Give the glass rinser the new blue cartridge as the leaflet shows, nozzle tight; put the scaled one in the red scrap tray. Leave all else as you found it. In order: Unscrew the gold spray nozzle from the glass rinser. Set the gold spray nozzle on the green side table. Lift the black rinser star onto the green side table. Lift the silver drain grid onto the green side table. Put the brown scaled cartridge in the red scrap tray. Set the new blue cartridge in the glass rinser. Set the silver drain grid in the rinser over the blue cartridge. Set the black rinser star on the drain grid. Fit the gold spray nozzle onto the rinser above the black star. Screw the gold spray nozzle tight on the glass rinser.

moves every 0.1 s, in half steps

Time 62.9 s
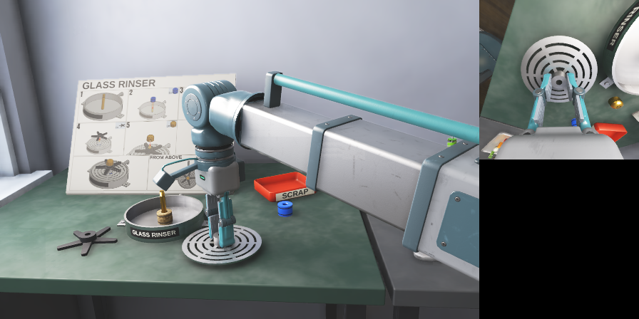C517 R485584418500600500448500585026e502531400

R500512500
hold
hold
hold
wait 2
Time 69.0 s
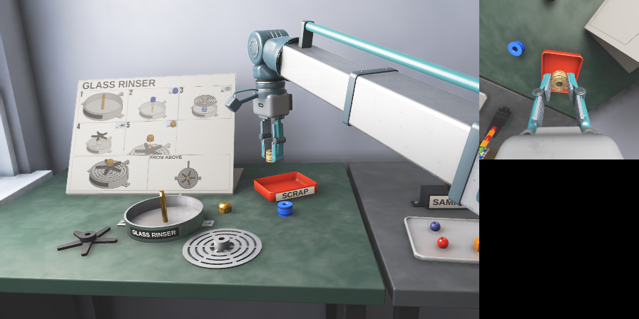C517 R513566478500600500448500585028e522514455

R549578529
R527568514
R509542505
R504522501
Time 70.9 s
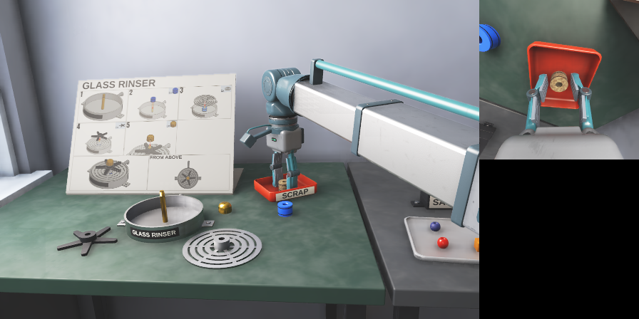C517 R518585481500600500448500585042e528531458

R500480500
R500466500
R498456496
R497448475
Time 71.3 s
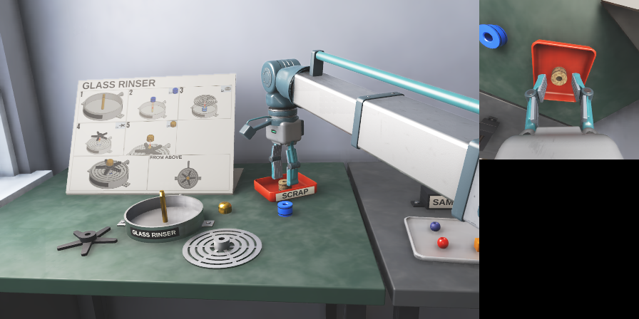C517 R518579481500600500448500585046e528527458

R496448448
R493462413
R492480386
R489500373
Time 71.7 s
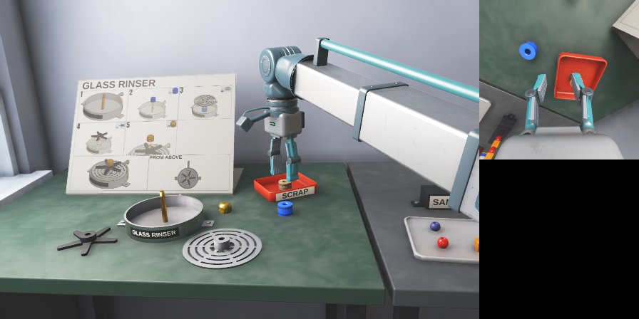C517 R517573466500600500448500585046e527521446

R491514380
R492528408
R496538441
R497530472
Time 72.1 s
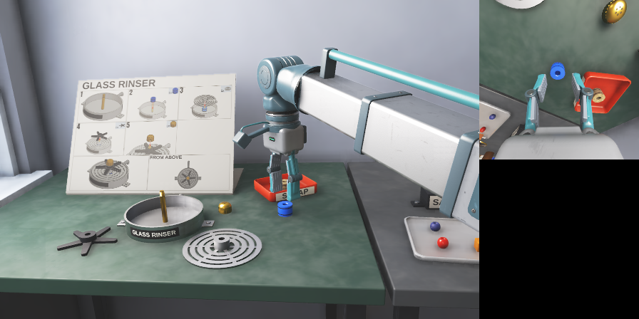C517 R515578451500600500448500585046e527525430

R499518489
hold
hold
hold
R502512501
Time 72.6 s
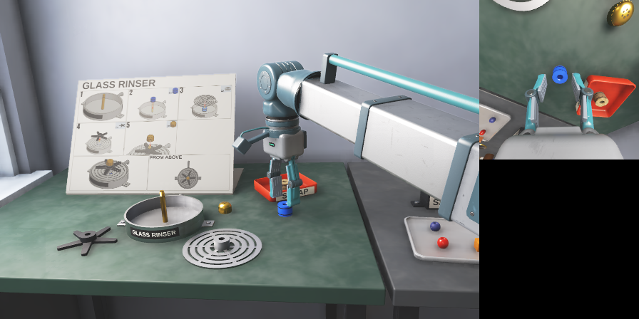C517 R515579450500600500448500585046e527527428

R502526504
R502534504
R500534503
R500522500
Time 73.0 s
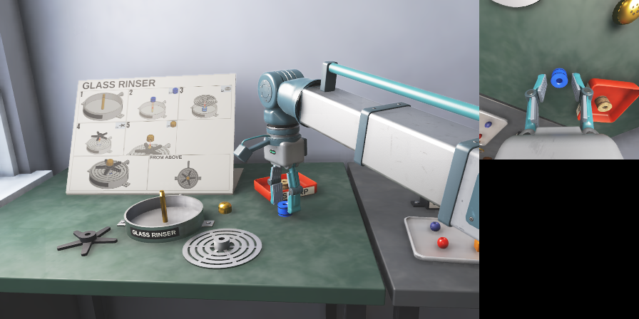C517 R516584450500600500448500585046e527531429

hold
hold
R500500500500500500460
R500500500500500500460
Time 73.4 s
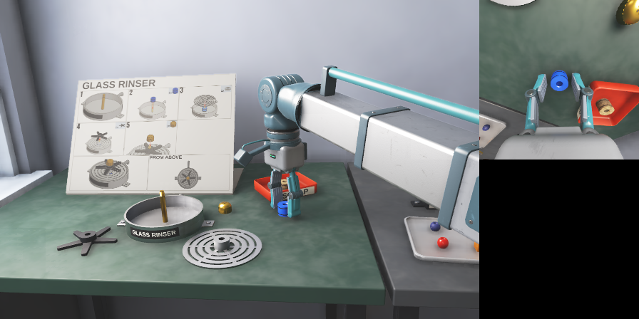C517 R516585450500600500448500585046e527532429

R500500500500500500460
hold
R500500500500500500461
hold
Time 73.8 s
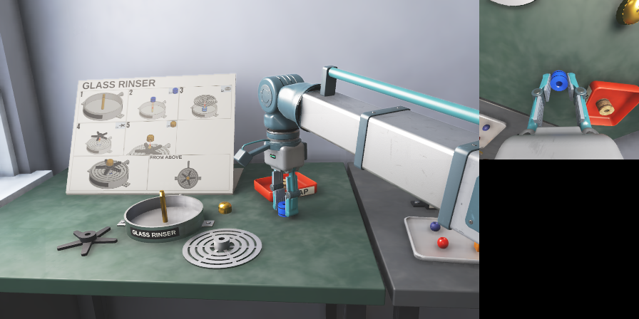C517 R516585450500600500448500585029e527532429

hold
hold
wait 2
R500476500
R497448500
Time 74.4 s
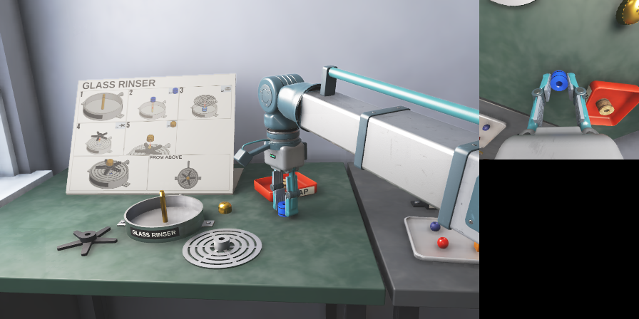C517 R516585450500600500448500585029e527532429

R491420498
R478408498
R450406495
R418412493
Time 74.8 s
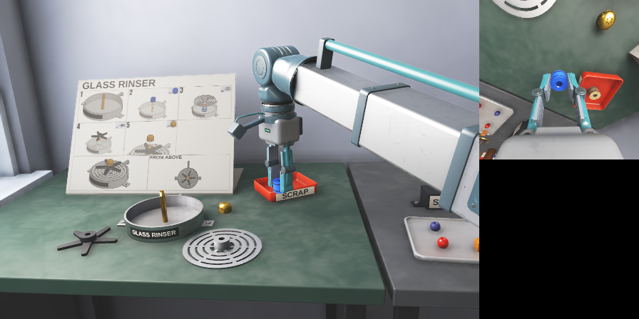C517 R512570450500600500448500585029e524519429

R388434489
R370458486
R360480485
R356492484
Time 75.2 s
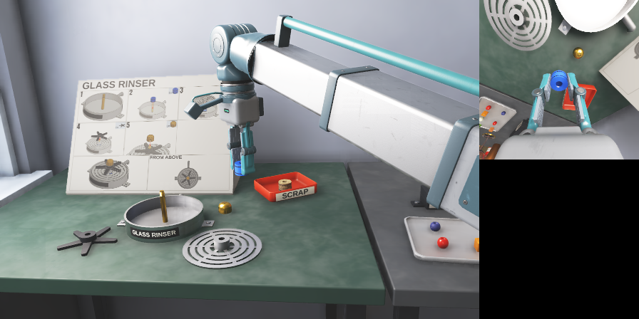C517 R492561448501600500448500585029e505511429

R356498484
R359502484
R366506485
R379512487
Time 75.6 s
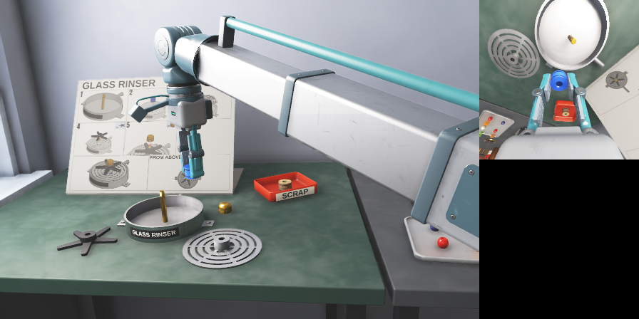C517 R468561446501600500448500585029e483510428

R408522490
R441530494
R470524496
R488514498
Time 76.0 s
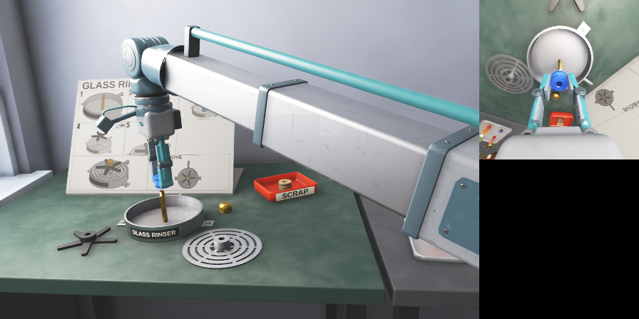C517 R455565445501600500448500585029e472514427

hold
hold
hold
R500504500
R500508500
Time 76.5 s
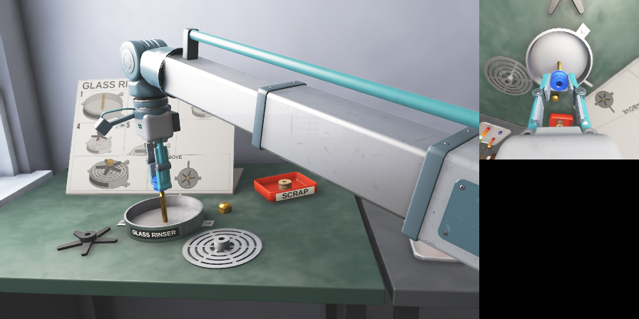C517 R455566445500600500448500585029e472515427

R500514500
R500518500
R500526500
R500534500
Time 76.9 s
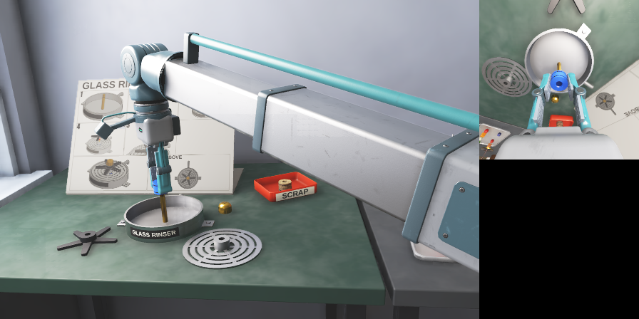C517 R455568444500600500448500585029e472516427

R500550500
R500560500
R499572502
R499578502
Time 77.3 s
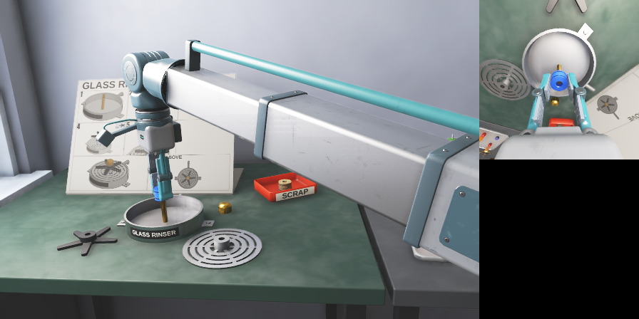C517 R455572444500600501448499585029e472520427

R500580500
R500578500
R500574500
R500570500
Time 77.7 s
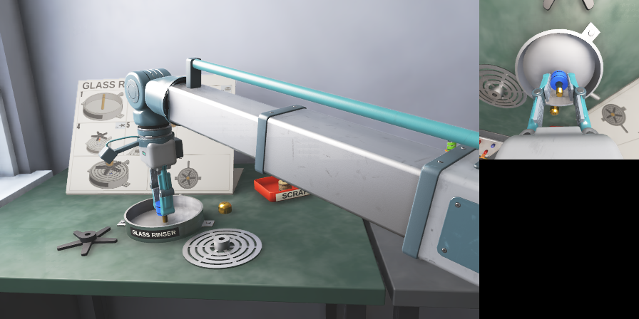C517 R455580444500600501448499585029e472527427

R500556500
R500544500
hold
hold
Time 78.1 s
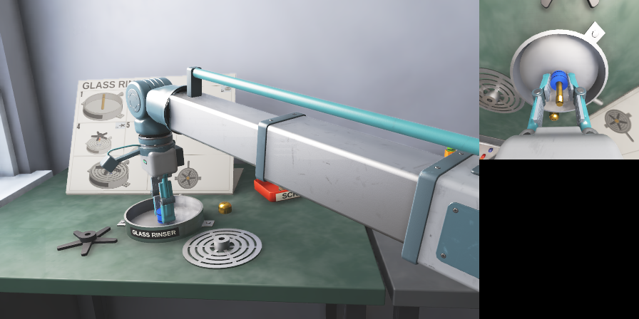C517 R455583444500600501448499585029e472530427

hold
R500534500
R500538500
R500542500
R500542500
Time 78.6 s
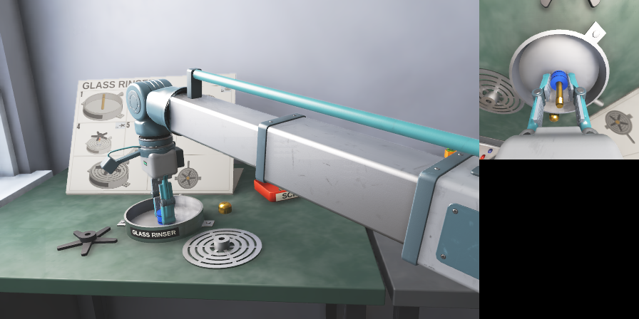C517 R455584444500600501448499585029e472531427

hold
hold
R500522500
R500506500498500499517
R500504500
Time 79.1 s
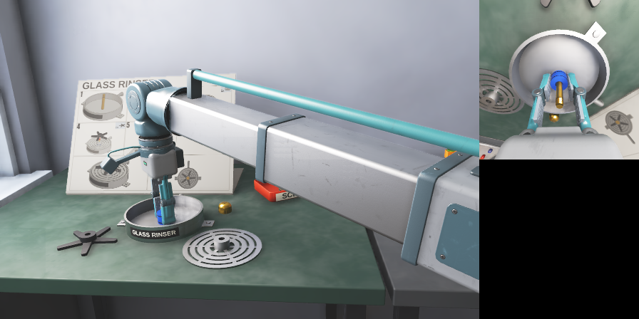C517 R455584445500600501448499585029e472531427

hold
R500502500
hold
hold
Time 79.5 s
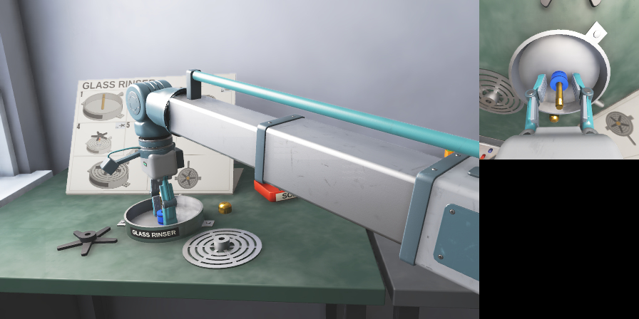C517 R455584444500600500448500585046e472531427

hold
hold
R500488500
R500472500
R500450500
